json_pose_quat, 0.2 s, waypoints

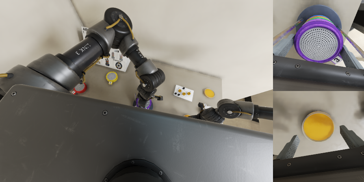R 253 -370 45, 0 0 -100, 29 -96 0, 102. L 293 -2 140, 0 0 -100, -97 23 0, 110. Base. Camera 108 11 751, 39 8 -92, 20 -98 0
{"right": {"position": [0.253, -0.370, 0.045], "rotation": [0.002, -0.989, -0.148, 0.001], "gripper": 0.102}, "left": {"position": [0.293, -0.002, 0.140], "rotation": [0.002, -0.622, 0.783, 0.000], "gripper": 0.110}, "base": [0.000, 0.000, 0.000]}

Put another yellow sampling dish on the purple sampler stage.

{"right": {"position": [0.253, -0.371, 0.022], "rotation": [0.002, -0.989, -0.148, 0.000]}}
